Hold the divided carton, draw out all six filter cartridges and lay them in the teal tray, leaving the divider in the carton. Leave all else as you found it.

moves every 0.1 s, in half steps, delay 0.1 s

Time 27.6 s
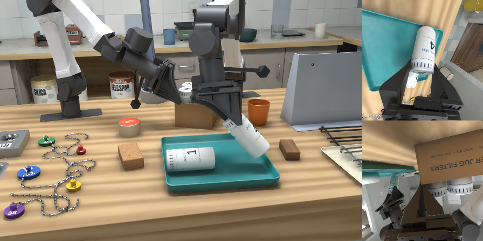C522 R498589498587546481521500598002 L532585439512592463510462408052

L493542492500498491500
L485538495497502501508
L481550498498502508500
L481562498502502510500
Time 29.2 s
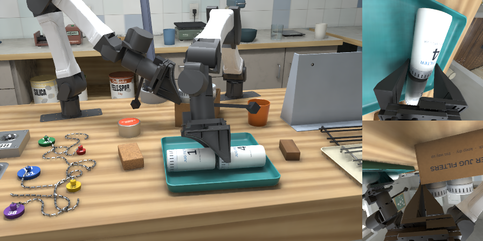C522 R498589498587546481521500598002 L526603433506591460509459409062

L502450514500498504500
L498426514497498510500
L489408523494496522500
L488402539493492532504
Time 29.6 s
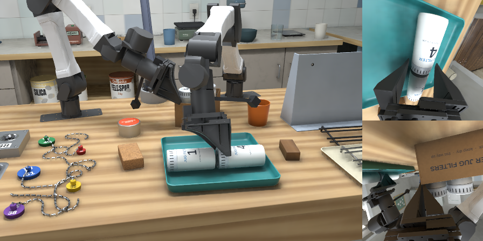C522 R498589498587546481521500598002 L526596436504592462511461408062

L491404560496490536500
L494414581501490534500
L497426598505490531500
L498436610507492528500
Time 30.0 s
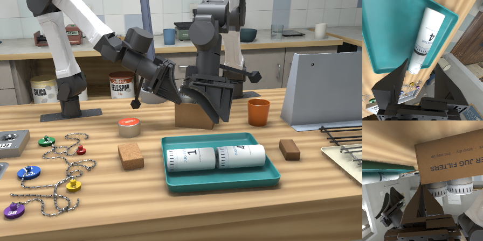C522 R498589498587546481521500598002 L524578447485590458525463411066

L502446616507492526500
L501456623507492526500
L503468628508492524500
L501480631508494524500
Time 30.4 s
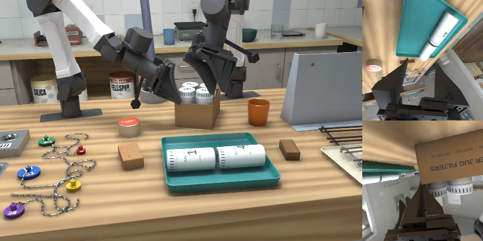C522 R498589498587546481521500598002 L524568468472587460535471411066

L500492629508494524500
L499504626509492527500
L500516624509492527500
L499526622508492529500
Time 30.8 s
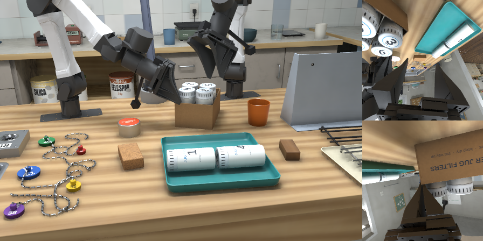C522 R498589498587546481521500598002 L524567494458583463543483412066

L494536613508492529500
L492542603509492531500
L489542577509492531500
L490536553508492530500
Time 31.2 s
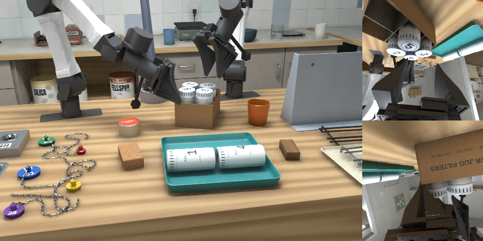C522 R498589498587546481521500598002 L523573512446576465549495413066

L491522527506494520500
L496510513
hold
hold
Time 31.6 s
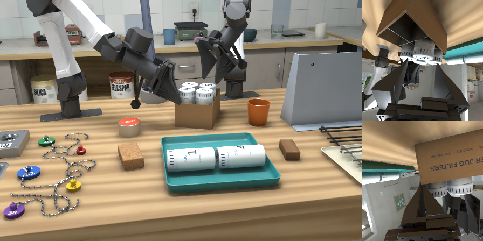C522 R498589498587546481521500598002 L521577516439571465552503414066

L496514498
L491528496500502500500
L492534494
L491534496
